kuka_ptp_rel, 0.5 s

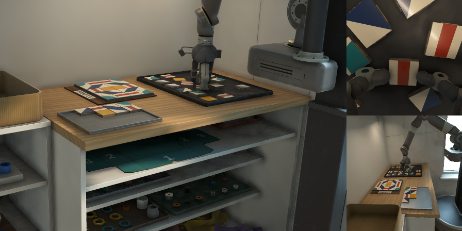R joints -2 47 -14 104 9 37 5, 591 -79 14, -1 0 -100, 79 -61 0, 41, tips 0 -35 158, 30 113 166, 0 30 160, -30 113 167. Torso joints 766. Base. Camera -820 1243 498, 73 -61 -30, -63 -78 4

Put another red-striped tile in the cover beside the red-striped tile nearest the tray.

PTP_REL {A1 -0.20, A2 -0.42, A3 -0.15, A4 0.07, A5 -0.23, A6 0.43, A7 0.07}
GRIP(26.3)
SET_thumb({thumb_x 0.0, thumb_y 2.0, thumb_z -0.8})
SET_index({index_x 0.0, index_y -5.6, index_z 3.7})
SET_middle({middle_x 0.0, middle_y -2.1, middle_z -1.8})
SET_ring({ring_x 0.0, ring_y -6.0, ring_z 4.1})
